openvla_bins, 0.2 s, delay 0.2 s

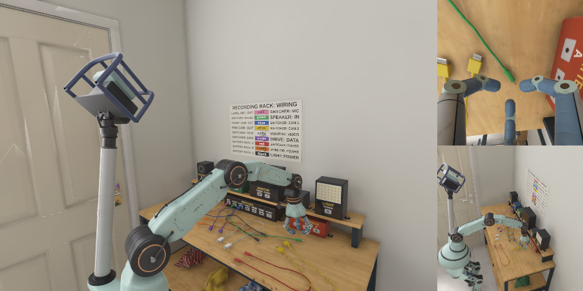R 379 412 1039, 17 98 9, 97 -19 17, 34, tips 0 -25 133, 21 13 133, -21 12 133. Base. Camera 628, -5 -99 -15

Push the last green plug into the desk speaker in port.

119 138 131 129 137 129 56 128 129 128 127 127 128 129 128 128 128 128 128
